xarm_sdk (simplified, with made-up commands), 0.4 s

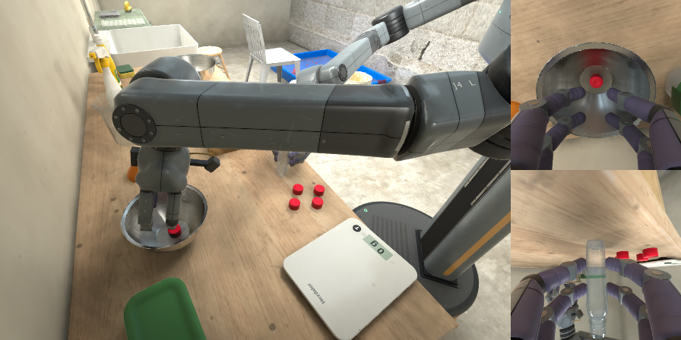R 562 308 56, 4 88 -47, -100 5 0, 25, tips 22 -21 175, 22 22 175, -22 22 175, -22 -22 175. L 740 610 79, 22 12 -97, -49 87 0, 32, tips 22 25 176, 22 -26 176, -22 -25 176, -22 25 176. Camera 454 852 490, 25 -70 -67, -94 -35 2
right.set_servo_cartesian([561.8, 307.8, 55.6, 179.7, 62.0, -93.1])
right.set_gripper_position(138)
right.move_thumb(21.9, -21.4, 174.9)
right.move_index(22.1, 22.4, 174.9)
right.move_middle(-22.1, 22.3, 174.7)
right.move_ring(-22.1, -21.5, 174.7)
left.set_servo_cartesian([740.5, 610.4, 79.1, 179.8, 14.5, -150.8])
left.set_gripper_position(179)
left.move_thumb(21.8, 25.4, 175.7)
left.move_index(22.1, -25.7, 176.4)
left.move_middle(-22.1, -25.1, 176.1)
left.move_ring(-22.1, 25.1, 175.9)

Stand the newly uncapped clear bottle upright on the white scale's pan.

right.set_servo_cartesian([561.5, 307.7, 55.9, 179.8, 62.0, -93.0])
right.set_gripper_position(55)
right.move_thumb(22.0, -4.9, 168.2)
right.move_index(22.1, 0.3, 166.2)
right.move_middle(-22.1, 0.5, 166.3)
right.move_ring(-22.1, 2.1, 164.1)
left.set_servo_cartesian([705.4, 551.2, 146.5, 179.8, 13.4, -153.0])
left.set_gripper_position(180)
left.move_thumb(21.8, 25.0, 175.7)
left.move_index(22.1, -25.8, 176.3)
left.move_middle(-22.1, -25.8, 176.0)
left.move_ring(-22.1, 24.9, 175.9)
